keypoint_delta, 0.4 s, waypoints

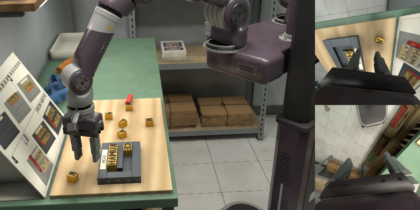R 232 475 1578, 0 100 0, -73 0 -69, 94. L -202 598 922, 2 100 1, -97 1 26, 41. Base. Camera 675, -1 44 90, 100 2 0

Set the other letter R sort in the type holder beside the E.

R500500500501500500501500501 L459513469500499506494500490 B500500500
